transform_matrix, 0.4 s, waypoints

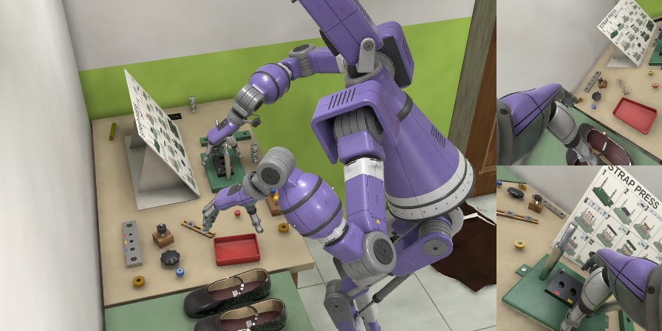R 510 -29 53, -1 0 -100, 87 50 -1, 70, tips 15 -11 123, 16 105 124, 6 44 81, -10 40 66. L 312 440 227, 0 0 -100, -100 0 0, 96, tips 15 12 123, 21 -106 124, 4 -106 125, -13 -107 122. Base. Camera -36 1410 1155, 24 -77 -59, -96 -28 -3
right matrix: -0.500 0.866 -0.009 0.510 0.866 0.500 0.000 -0.029 0.004 -0.008 -1.000 0.053; gripper: 0.070; thumb: 0.015 -0.011 0.123; index: 0.016 0.105 0.124; middle: 0.006 0.044 0.081; ring: -0.010 0.040 0.066
left matrix: 0.000 -1.000 0.000 0.312 -1.000 0.000 0.000 0.440 0.000 0.000 -1.000 0.227; gripper: 0.096; thumb: 0.015 0.012 0.123; index: 0.021 -0.106 0.124; middle: 0.004 -0.106 0.125; ring: -0.013 -0.107 0.122
base: 0.000 0.000 0.000

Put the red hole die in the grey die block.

right matrix: -0.503 0.864 -0.001 0.510 0.864 0.503 0.000 -0.029 0.000 -0.001 -1.000 0.059; gripper: 0.065; thumb: 0.015 -0.007 0.125; index: 0.015 0.098 0.126; middle: 0.006 0.044 0.074; ring: -0.010 0.040 0.065
